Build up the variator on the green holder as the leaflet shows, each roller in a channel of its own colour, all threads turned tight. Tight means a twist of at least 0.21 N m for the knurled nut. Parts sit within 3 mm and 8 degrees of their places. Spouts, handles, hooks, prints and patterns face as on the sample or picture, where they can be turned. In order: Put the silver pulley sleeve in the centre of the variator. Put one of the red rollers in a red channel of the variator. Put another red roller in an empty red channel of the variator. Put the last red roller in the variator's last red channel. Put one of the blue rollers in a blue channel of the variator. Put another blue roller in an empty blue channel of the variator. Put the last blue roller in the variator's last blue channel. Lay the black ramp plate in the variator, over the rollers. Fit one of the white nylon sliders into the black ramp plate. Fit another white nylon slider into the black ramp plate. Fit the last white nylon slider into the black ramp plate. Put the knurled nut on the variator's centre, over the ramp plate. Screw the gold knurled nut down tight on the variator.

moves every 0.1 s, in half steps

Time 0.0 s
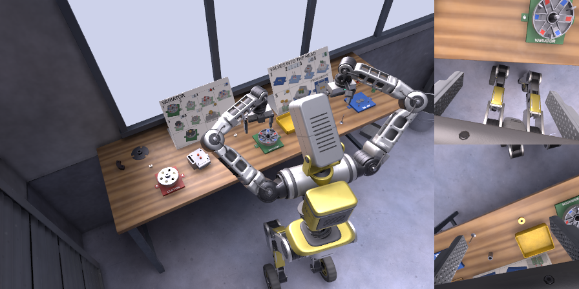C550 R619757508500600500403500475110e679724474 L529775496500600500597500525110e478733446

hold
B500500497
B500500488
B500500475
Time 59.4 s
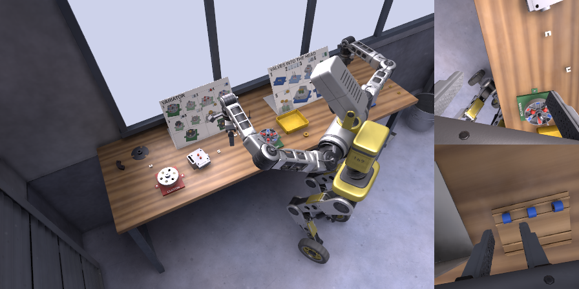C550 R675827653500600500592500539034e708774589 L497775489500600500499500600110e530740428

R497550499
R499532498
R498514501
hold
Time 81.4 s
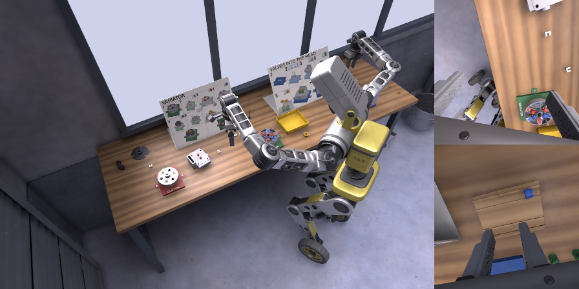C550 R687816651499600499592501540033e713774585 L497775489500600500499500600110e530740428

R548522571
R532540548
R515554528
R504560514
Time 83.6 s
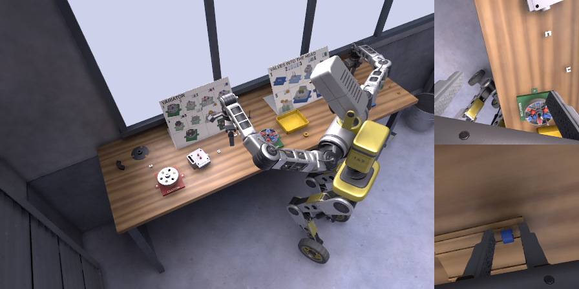C550 R696840662500600500592500540032e705775592 L497775489500600500499500600110e530740428

R500500500500500500500
hold
hold
hold
R500486500
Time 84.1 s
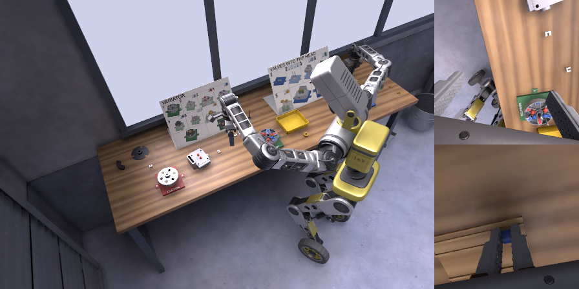C550 R696840663500600500592500540013e705775592 L497775489500600500499500600110e530740428

R500470500
R500444500
R499424498
R494418490
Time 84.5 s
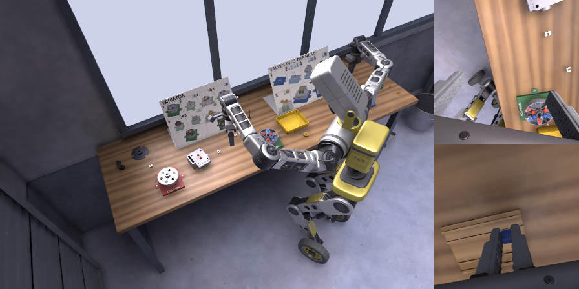C550 R696831663500600500592500540013e706774591 L497775489500600500499500600110e530740428

R485424479
R468444459
R450466437e538502470
R436486417e543506460
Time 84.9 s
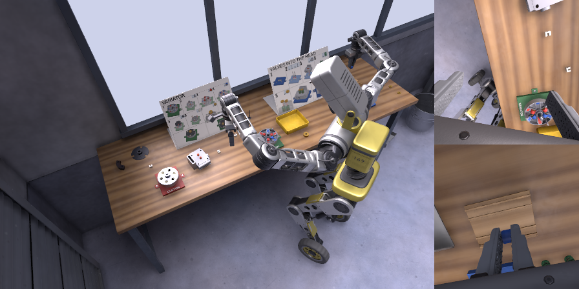C550 R689816654500600501592499540013e711773586 L497775489500600500499500600110e530740428

R427496407e538506463
R422502402498498501500
R419502402498494501500
R416502404498490501500
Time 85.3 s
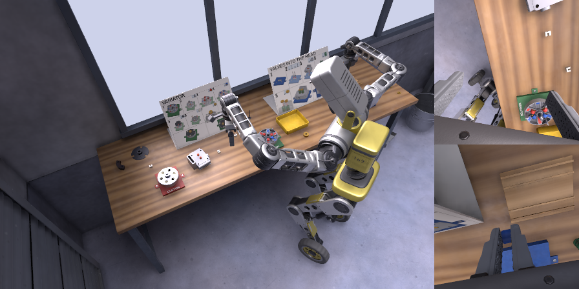C550 R673815634501600501591499542013e718774579 L497775489500600500499500600110e530740428

R412502409497488502500
R407504414497484502500e486508520
R406502415498480501500
R405500417498478501500
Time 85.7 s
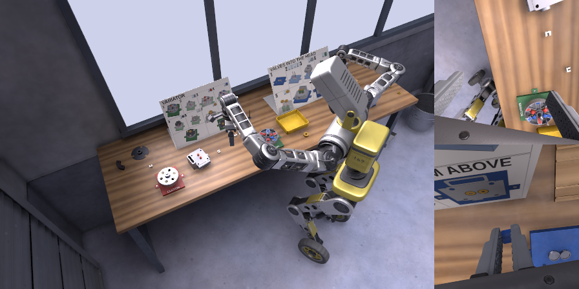C550 R653815615500600501586499552013e716774582 L497775489500600500499500600110e530740428

R402502419497478499500
R400502420497478499500
R400502420498478501500
R401500422499480503500
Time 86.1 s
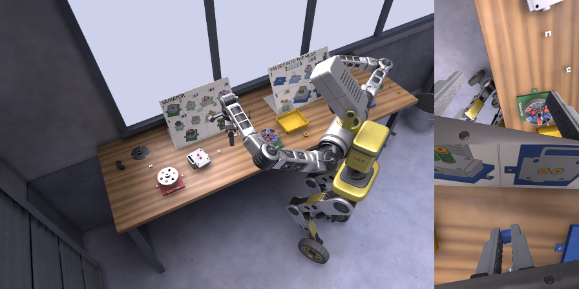C550 R632815598501600501576499565013e702774593 L497775489500600500499500600110e530740428

R402500424498482501500
R402502424498480501500e384498548
R400500425498476501500e374494539
R400500425500468500500e367494527 Le498506501
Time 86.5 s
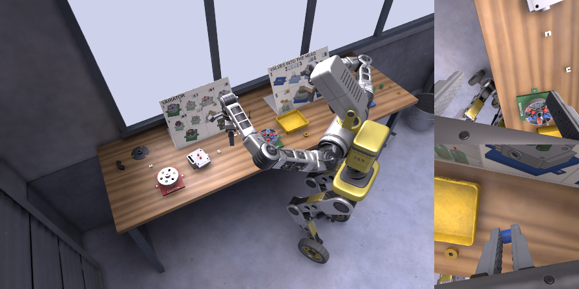C550 R611815582500600500565500576013e678774604 L497775489500600500499500600110e530739427

R400500425500460500500
R402500424498450501500
R401498422499442503500
R401500422499438503500
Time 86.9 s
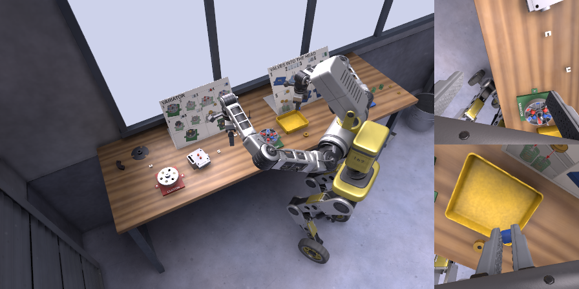C550 R589815566500600500534500594013e648773605 L497775489500600500499500600110e530740428

R400500425498438501500
R400502425500442500500
R400502425501448502500
R400500425499454503500e400490437
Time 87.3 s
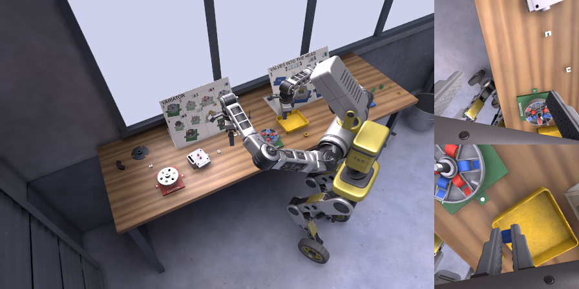C550 R568816550501600500492500600013e621773596 L497775489500600500499500600110e530740428

R400500428498460501500
R402502431498466501500
R408506434499470503500
R427514449499478503500
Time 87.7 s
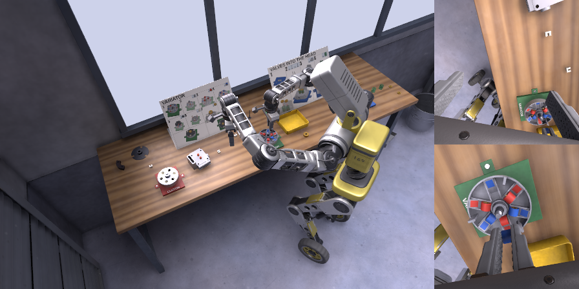C550 R547816534501600500466500594013e602771579 L497776489500600500499500600110e530740428

R448526464501484502500
R471540483
R488544496
R497534502498500501500
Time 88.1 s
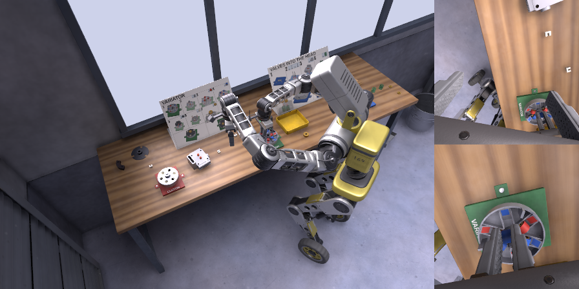C550 R539823529500600500459500591013e597774572 L497775489500600500499500600110e530740428

R501522502
R500510500
R500504500
hold
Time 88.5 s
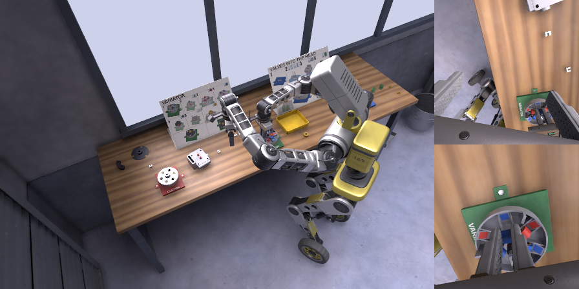C550 R539827529500600500459500591013e597776572 L497775489500600500499500600110e530740428

hold
R500508500
R500518500
R500522500
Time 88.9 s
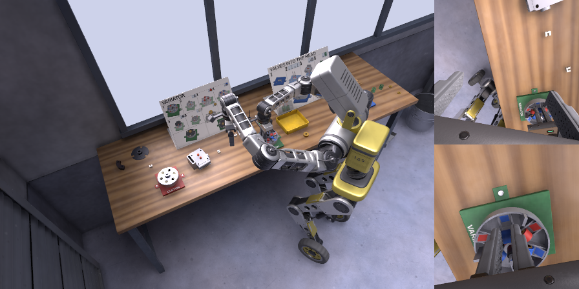C550 R539829529500600500459500591013e598777572 L497775489500600500499500600110e530740428

R500520500
R498516501
R500510500
R500504500
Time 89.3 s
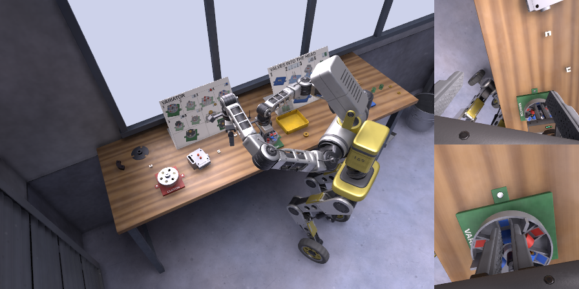C550 R539832529500600500459500591013e598779572 L497775489500600500499500600110e530740428

hold
R500500500
hold
R500500500500500500510
R500500500500500500505
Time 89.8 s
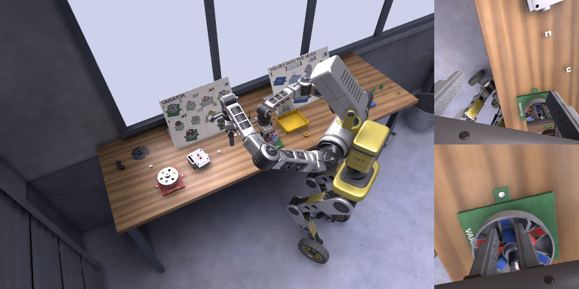C550 R540832529500600500459500591022e598779572 L497775489500600500499500600110e530740428

R498498504
R498490504
R500476500
R500456500
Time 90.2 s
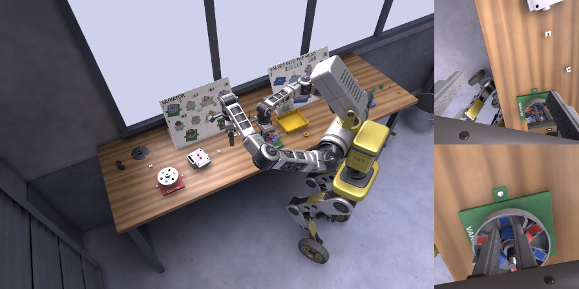C550 R539829530500600500459500591018e598778572 L497775489500600500499500600110e530740428

R501440502
R506434506500502500500
R512436516500508500515
R531454542500520500500
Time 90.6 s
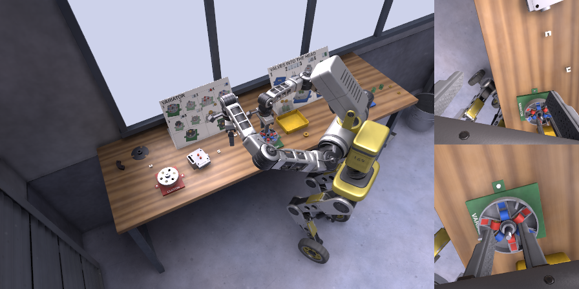C550 R541816531500600500461500592032e598771574 L497775489500600500499500600110e530740428

R551474568502534499515
R563490584500542500500
R565498584500542500505
R551502565499532498500
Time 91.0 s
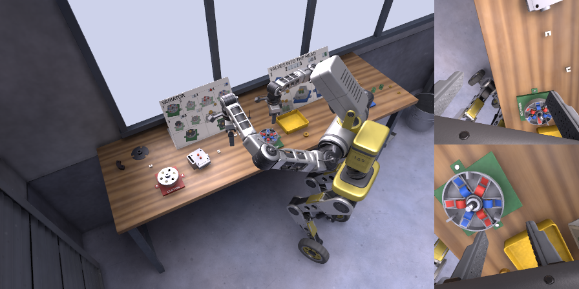C550 R555813549499600500492500600052e612770588 L497775489500600500499500600110e530740428

R532500541499520498500
R514500519501510497500
hold
hold
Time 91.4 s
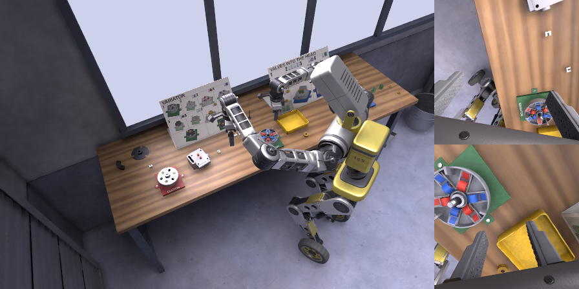C550 R557813553500600500498500600052e616770592 L497775489500600500499500600110e530740427

hold
hold
B500500504
B499500512
B499500521
